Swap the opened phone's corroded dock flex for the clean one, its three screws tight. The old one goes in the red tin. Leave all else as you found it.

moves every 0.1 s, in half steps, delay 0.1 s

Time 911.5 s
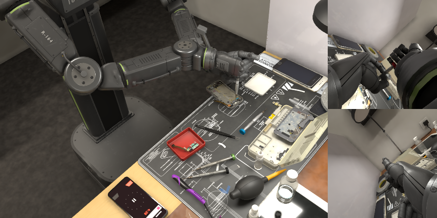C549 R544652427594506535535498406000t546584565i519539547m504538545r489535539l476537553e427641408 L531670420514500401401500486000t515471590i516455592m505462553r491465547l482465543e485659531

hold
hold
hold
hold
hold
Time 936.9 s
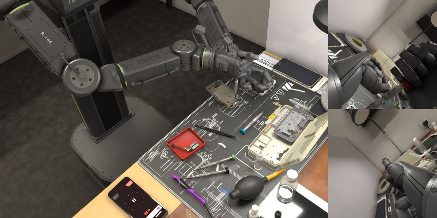C549 R543650426594504534534498406000t546584565i519539547m504538545r489535539l476537553e425642406 L541669410481500402402500519012t514478590i514444591m506464562r492466556l482468550e504650525

R487506493
hold
hold
hold
hold
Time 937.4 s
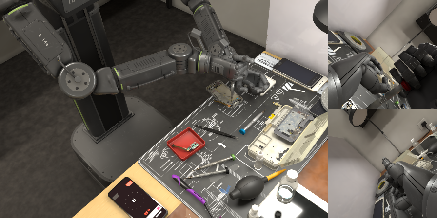C549 R541652424594504534535498406000t546584565i519539547m504538545r489535539l476537553e423642405 L539670409481500402402500519012t514478590i514444591m506464562r492466556l482468550e502652524

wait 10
R498500498
hold
hold
R498498498
hold
hold
hold
R498498500
hold
hold
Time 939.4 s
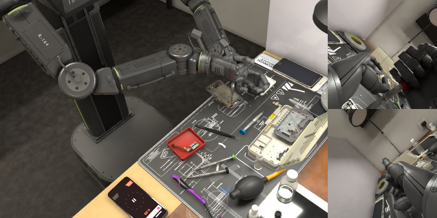C549 R541652424594504534535498406000t546584565i519539547m504538545r489535539l476537553e423642405 L539670409481500402402500519012t514478590i514444591m506464562r492466556l482468550e502652524

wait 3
R498498498
hold
R500500496
hold
R500500498
R500498498
hold
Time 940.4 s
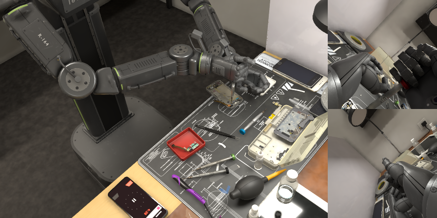C549 R541652423594504535535498406000t546584565i519539547m504538545r489535539l476537553e423642405 L539670409481500402402500519012t514478590i514444591m506464562r492466556l482468550e502652524

hold
hold
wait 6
R498500498 L498498496
L499498494
R498498496 L501498494
